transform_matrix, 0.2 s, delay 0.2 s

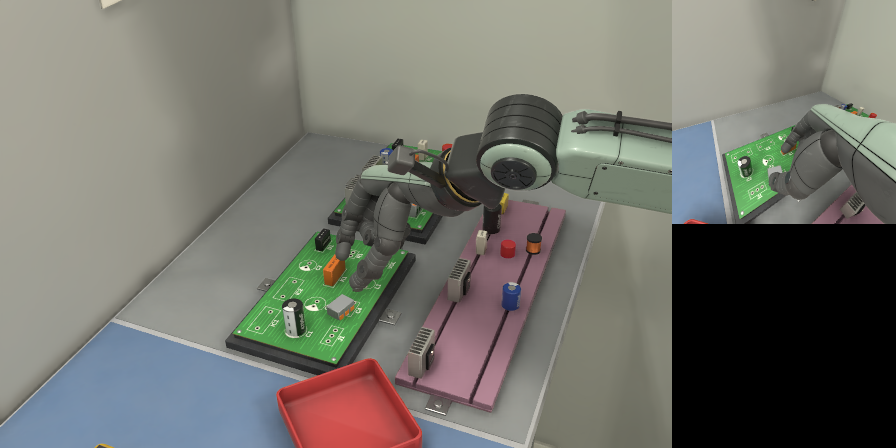R 554 62 97, 37 36 -86, 70 -71 0, 23, tips 19 27 149, 20 85 150, 8 52 89, -14 48 79. Base. Camera 217 639 603, 43 -71 -56, -87 -48 -7
matrix: 0.608 0.704 0.367 0.554 0.605 -0.710 0.361 0.062 0.515 0.002 -0.857 0.097; gripper: 0.023; thumb: 0.019 0.027 0.149; index: 0.020 0.085 0.150; middle: 0.008 0.052 0.089; ring: -0.014 0.048 0.079
base: 0.000 0.000 0.000

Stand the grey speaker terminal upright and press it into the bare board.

matrix: 0.736 0.436 0.517 0.548 0.356 -0.900 0.252 0.066 0.576 -0.002 -0.818 0.097; index: 0.019 0.085 0.150; middle: 0.008 0.052 0.090
